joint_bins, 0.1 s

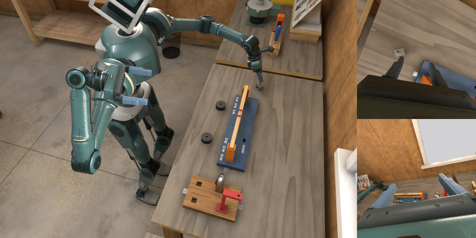R joints 17 67 72 142 -76 95 36, 265 -331 551, 94 29 -19, 27 -96 -11, 110. L joints 65 47 -64 82 -122 77 43, 604 322 156, 38 6 -92, 19 -98 1, 64. Torso joints 483. Base. Camera 592 -898 1128, -24 61 -75, 94 33 -4

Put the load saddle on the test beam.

128 128 128 128 128 128 128 255 127 127 129 119 124 128 139 148 128 128 128 128
